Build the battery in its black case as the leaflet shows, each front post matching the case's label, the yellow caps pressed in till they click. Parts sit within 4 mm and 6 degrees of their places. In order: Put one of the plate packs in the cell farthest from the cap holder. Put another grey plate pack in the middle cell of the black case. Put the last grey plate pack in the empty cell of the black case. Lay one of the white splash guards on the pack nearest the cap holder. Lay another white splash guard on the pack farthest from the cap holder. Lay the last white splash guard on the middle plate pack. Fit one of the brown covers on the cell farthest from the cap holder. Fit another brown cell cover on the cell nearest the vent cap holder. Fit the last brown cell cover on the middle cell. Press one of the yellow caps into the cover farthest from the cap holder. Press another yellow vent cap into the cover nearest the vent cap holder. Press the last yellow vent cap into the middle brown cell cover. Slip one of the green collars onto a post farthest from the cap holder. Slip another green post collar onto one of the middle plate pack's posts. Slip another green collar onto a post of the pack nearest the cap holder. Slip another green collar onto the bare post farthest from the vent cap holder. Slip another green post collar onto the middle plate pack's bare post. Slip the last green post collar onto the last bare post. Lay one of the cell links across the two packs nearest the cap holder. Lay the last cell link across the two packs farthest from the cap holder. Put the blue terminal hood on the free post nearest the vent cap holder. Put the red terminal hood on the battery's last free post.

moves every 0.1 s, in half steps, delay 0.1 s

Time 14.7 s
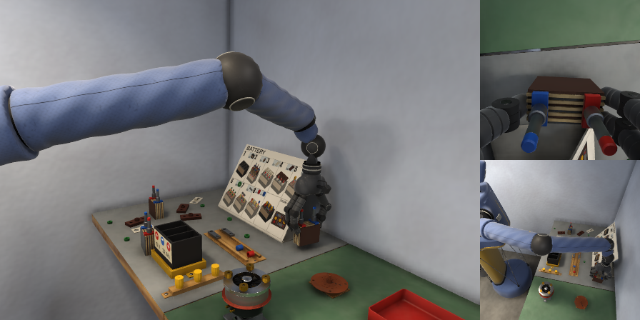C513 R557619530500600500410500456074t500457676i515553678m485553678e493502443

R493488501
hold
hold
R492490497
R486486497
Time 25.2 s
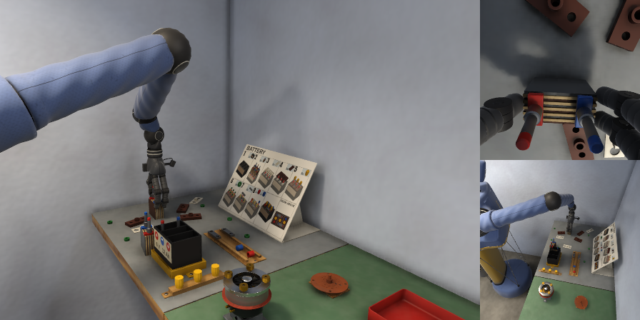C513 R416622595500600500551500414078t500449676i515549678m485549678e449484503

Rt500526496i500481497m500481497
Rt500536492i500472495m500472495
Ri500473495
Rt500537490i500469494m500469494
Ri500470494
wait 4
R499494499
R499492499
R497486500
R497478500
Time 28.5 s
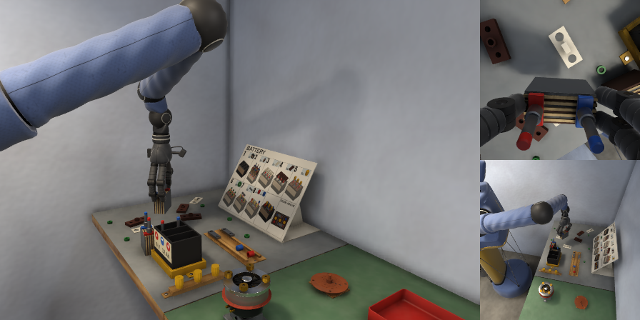C513 R433599553500600502485502401074t500451676i515548678m485548678e476471460

R538446393499550501500e535488382
R540450392497550503500e533494379
R540454392497550503500e528500377
R540466392499550501500e526510377
R537480394497548500500e524518384
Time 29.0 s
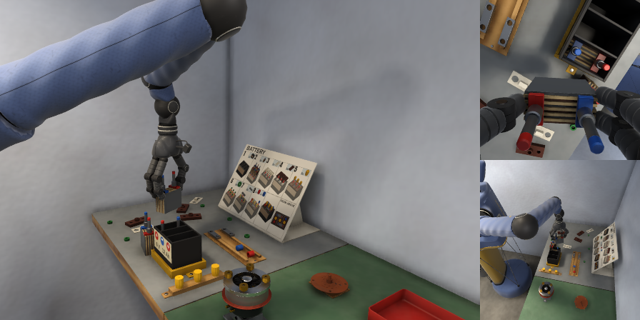C513 R444587525499600502443501418074t500451676i515548678m485548678e485468427

R532498407497542500500e521526401
R528514425497534500500e518530421
R519520451497524500500e513528448
R507518470499514501500e509522469
R500512489
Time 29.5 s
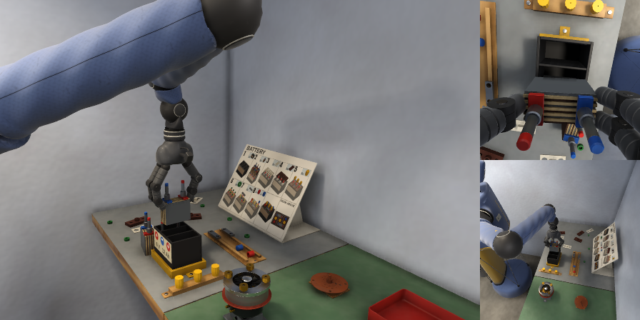C513 R453589503499600502419500442074t500451676i515548678m485548678e490474403

R499504496499502499500
hold
hold
hold
hold
R496494501
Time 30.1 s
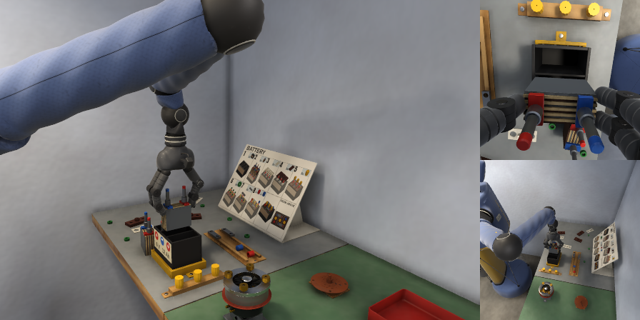C513 R454592501499600501417500444074t500451676i515548678m485548678e491476403

R496498501
R496502501
R497506500
R497514500
R496522501
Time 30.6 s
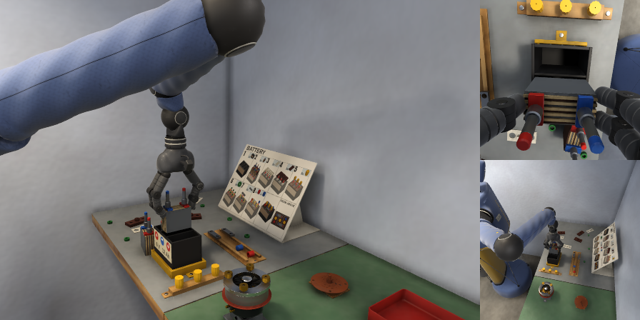C513 R454594501499600501417500444074t500451676i515548678m485548678e491477403

R496534501
R497542500e510526507
R497542497e510526504
R497534500e510524502
R497522500e507518502
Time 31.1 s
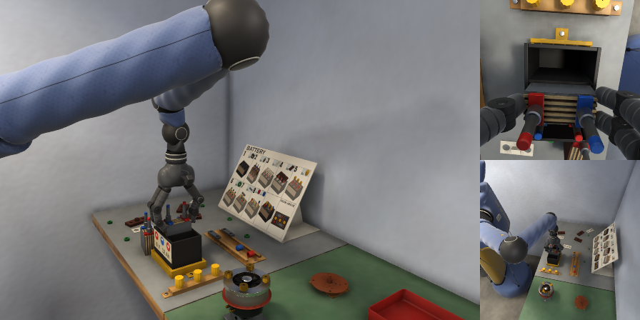C513 R454605502499600501417500444074t500451676i515548678m485548678e493482407

R497510500e504512499
Re503506494
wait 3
R497498500t500519497i500484498m500484498
Rt500499500i500499500m500499500
Rt500499500i500501500m500501500
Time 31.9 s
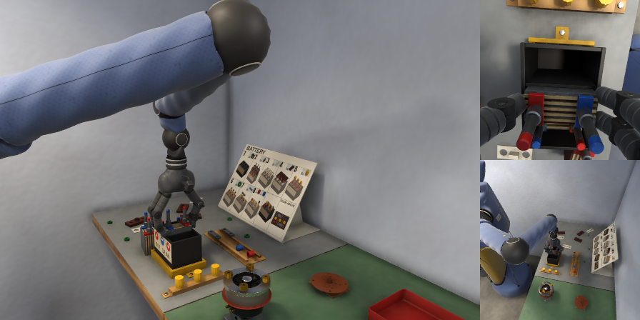C513 R454608502499600501417500444075t500451676i515548678m485548678e494484408

R496498499t500498500i500503500m500503500
Rt500497500i500505500m500505500
Rt500493500i500509500m500508500
Rt500492500i500506500m500505500
Rt500495500m500503500
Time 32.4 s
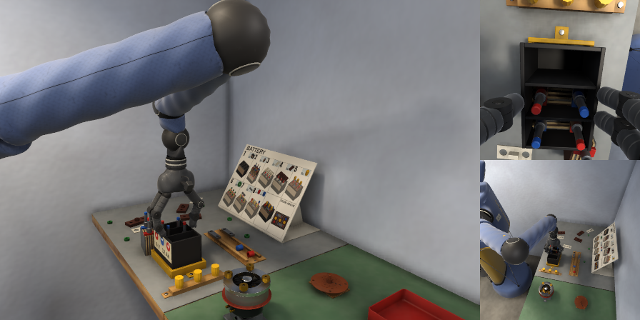C513 R454608502499600501417500444084t500446676i515553678m485553678e494484408

Rt500499500
hold
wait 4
R497484500
R497460500
R497454500e495480480
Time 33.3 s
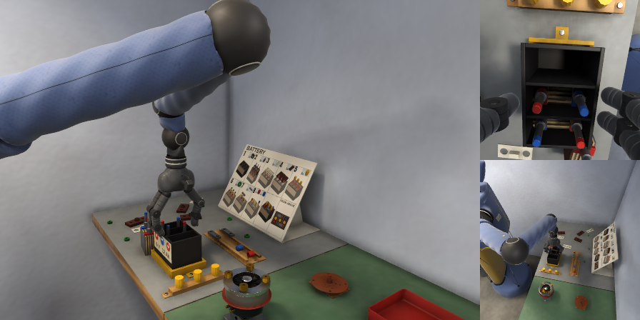C513 R454607502499600502417500444091t500442676i515556678m485555678e494484407

R497472500e496488490
Re500500497
hold
hold
hold
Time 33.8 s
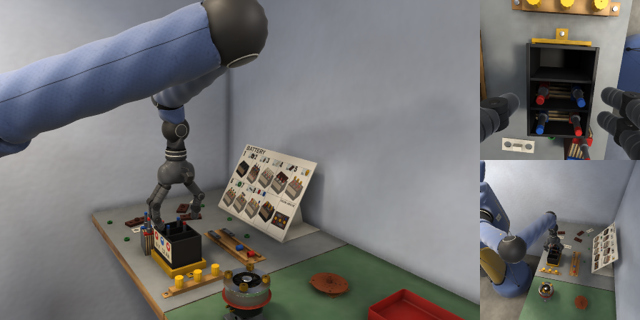C513 R454602502499600501417500444091t500442676i515556678m485555678e493481406

R493494501500490500500t500505500i500496500m500496500
R489490506500478500500t500513500i500488500m500488500
R483486511501458499500i500488500m500488500
R476484515501438499500t500512500i500488500m500488500e493484518
R471482519501422499500t500503500i500498500m500498500e490476524
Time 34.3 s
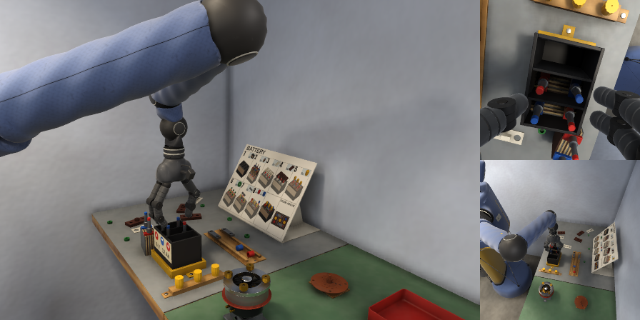C513 R452601503499600502431501428069t500454676i515546678m485545678e493480407

R469480522500414500500t500514498i500489499m500489499e490476527
R467484521500412500500t500504500i500495500m500495500e490482530
R467488521500412500500e491486531
R469492522501410499500e491486531
R469494522501410499500e491488531
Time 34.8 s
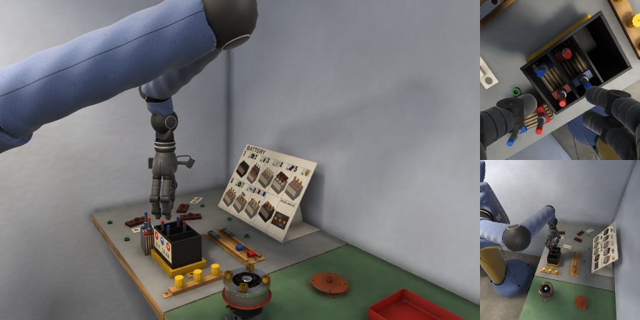C513 R444597509499600501502501400053t500462676i515538678m485537678e489473416

R469496522500410500500e490488532
R469498522500412500500e490488532
R469498522500412500500e490488532
R467498521500410500500e491492534
R467500521500410500500e490492535
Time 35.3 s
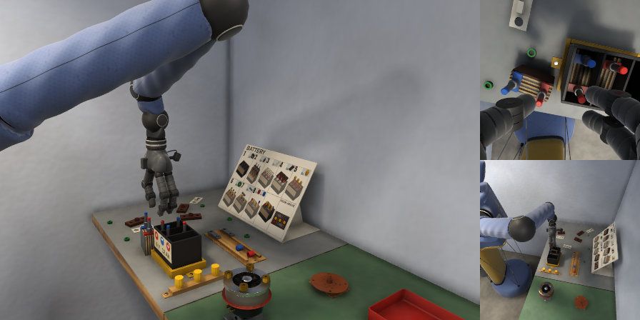C513 R436597515500600500573500432054t500461676i515538678m485537678e486469426

R469504522501410501500e488492534
R469510522501410501500e487492535
R469512522500412500500
R471512519500418500500
R473510518500428500500
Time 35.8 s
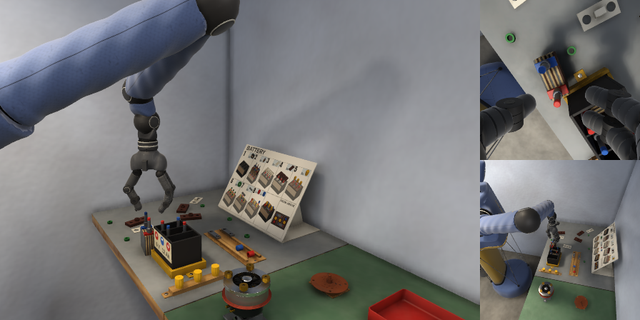C513 R429600520500600500600500506054t500461676i515538678m485537678e481465437

R480506511500448500500
R487504507500466500500
hold
R496498501501496501500e500500497
hold
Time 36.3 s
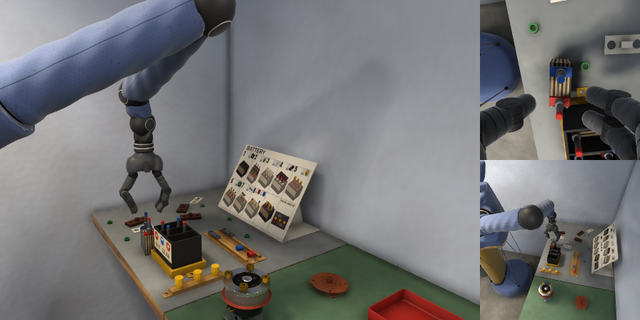C513 R426602523500600500592500540054t500461676i515538678m485537678e479465443

hold
R497506500
R499516499
R499532499500498500500
R500542500
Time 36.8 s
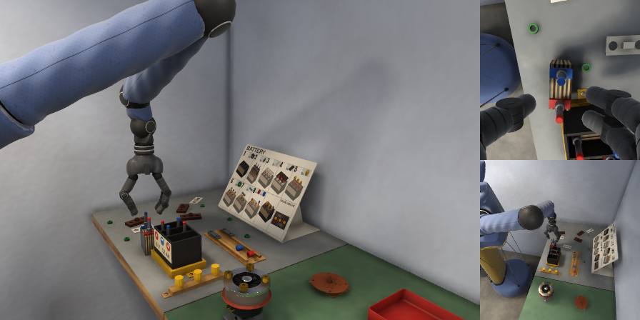C513 R426604523500600500592500540054t500461676i515538678m485537678e480466443

R499548501
R497550500500498500500
R497550500
R497548497e505530520
R497536500e504522516
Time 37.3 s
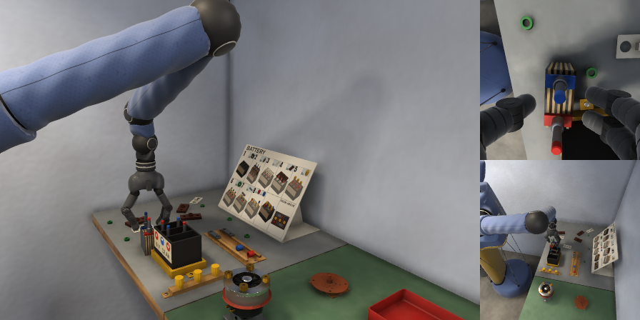C513 R426618523499600500591500541054t500461676i515538678m485537678e482474448

R497522500e503516509
R497510500501500499500e504514501
Re504508499
hold
hold
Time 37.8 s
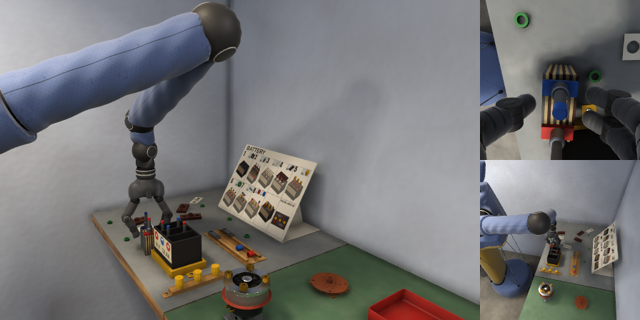C513 R426622523500600500591500541054t500461676i515538678m485537678e483477451

R497498497t500504500i500496500m500496500
Rt500511500i500488500m500488500
R499496499t500511500m500488500
Rt500511500i500488500m500488500
Rt500502499i500499499m500499499
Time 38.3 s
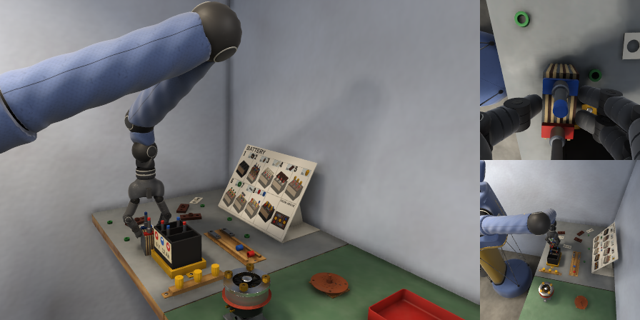C513 R426622523500600500591500541036t500470677i515528678m485528678e483477451

Rt500515495i500491497m500491497
Rt500527489i500482493m500481493
Rt500533485i500476491m500476491
Rt500531486
Rt500532486i500474491m500473490
hold
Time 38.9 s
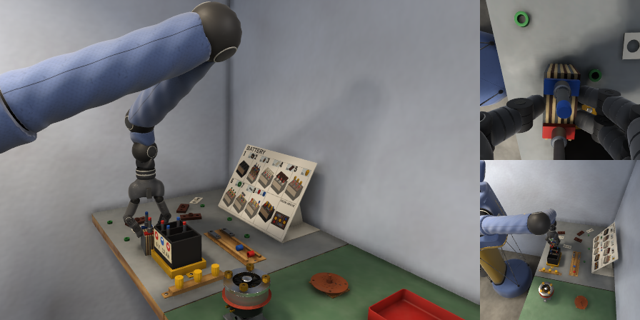C513 R426622523500600500591500541031t500473676i515526677m485527678e483477451

hold
R497494500
R497490500
R497484500
R497478500
R496472499
R496470499
R497474500
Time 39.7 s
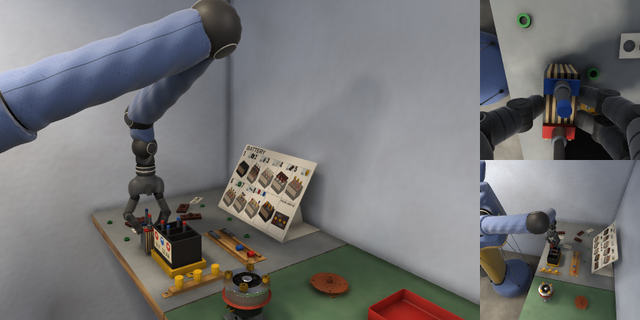C513 R426619523500600501591500541031t500473676i515527678m485527678e483476450

hold
hold
hold
R497490500
R497484500
